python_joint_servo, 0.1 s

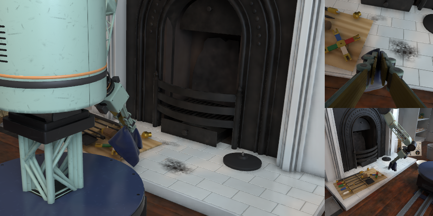R joints -30 101 125 18 -83 -159, 527 171 252, 64 2 -76, 3 -100 -1, 9. Torso joints 9. Base. Camera -618 -772 794, 79 54 -30, 57 -82 3
arm.servo_j([-0.528, 1.760, 2.181, 0.311, -1.445, -2.780])
arm.gripper.move(0.009)
torso.move(0.009)
base.move(0.000, 0.000, 0.000)

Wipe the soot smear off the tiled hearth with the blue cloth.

arm.servo_j([-0.509, 1.757, 2.178, 0.298, -1.443, -2.796])
arm.gripper.move(0.006)
